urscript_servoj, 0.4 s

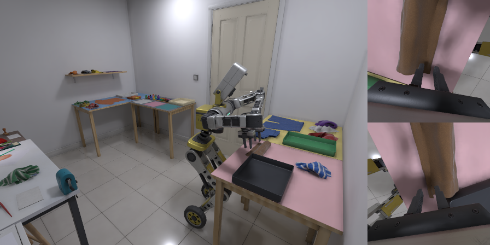R joints 104 14 -103 131 -97 81 37, 280 -22 815, 21 -3 -98, 96 -16 22, 30. L joints 113 48 -121 141 77 -69 -6, 315 154 805, 21 -3 -98, -96 17 -21, 24. Torso joints 280. Base. Camera 482 -1255 1429, -49 81 -34, 86 51 -2
servoj([1.8093, 0.2411, -1.8055, 2.2925, -1.6927, 1.4114, 0.6533]) # right
rq_move(186) # right
servoj([1.9716, 0.8324, -2.1032, 2.4678, 1.3376, -1.1970, -0.1040]) # left
rq_move(198) # left
set_torso([0.280])
set_base([0.000, 0.000, 0.0000])

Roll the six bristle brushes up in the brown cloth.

servoj([1.8207, 0.2790, -1.7520, 2.2264, -1.5842, 1.4157, 0.5350]) # right
rq_move(152) # right
servoj([2.0251, 0.8738, -2.0595, 2.3437, 1.5381, -1.2313, -0.3195]) # left
rq_move(193) # left
